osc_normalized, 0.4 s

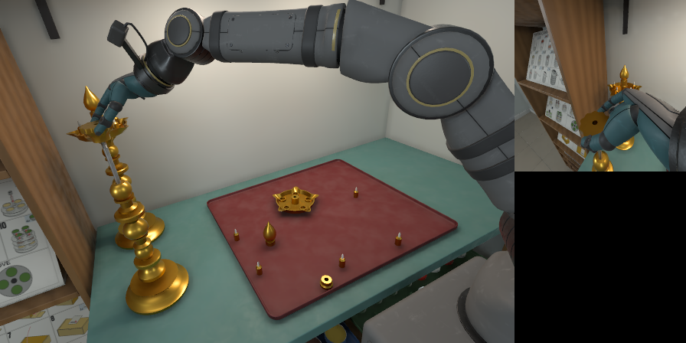R 499 478 1256, -13 75 -65, 99 17 0, 31, tips 13 8 105, 13 67 105, 6 38 52. Base. Camera -24 417 1378, 82 -33 -47, -42 -90 -10

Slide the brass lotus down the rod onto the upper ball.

[0.006, -0.001, -0.052, 0.000, 0.000, 0.000, 0.60, 0.000, 0.000, 0.000, 0.000, 0.000, 0.000, 0.000, 0.000, 0.000, 0.000, 0.000, 0.000]
